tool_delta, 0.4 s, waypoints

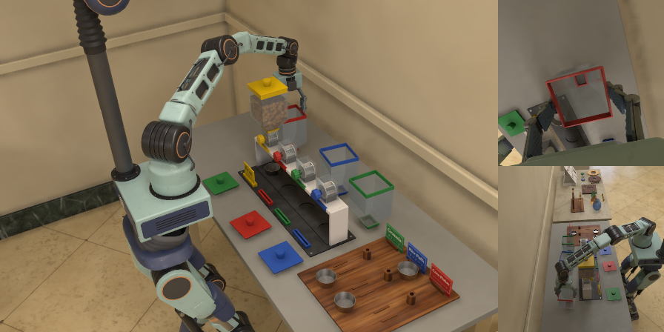R 76 1040 1840, 1 100 0, 95 -1 32, 99. Base. Camera 1945, -4 57 82, 100 8 0

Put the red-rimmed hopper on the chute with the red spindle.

R492500358490510498494 B500500500
